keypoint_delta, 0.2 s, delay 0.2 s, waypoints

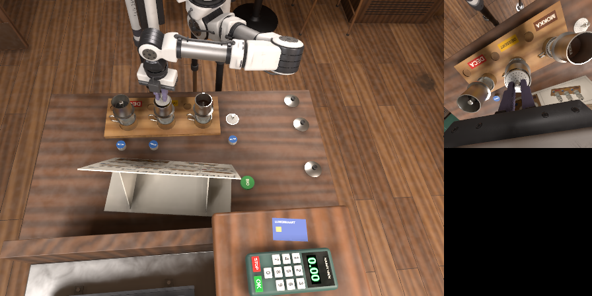R -142 792 578, 0 100 -1, 98 0 -19, 13. Base. Camera 973, 7 89 45, 100 -7 0

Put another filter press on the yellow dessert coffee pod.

R500532499505501500496501502 B500500500
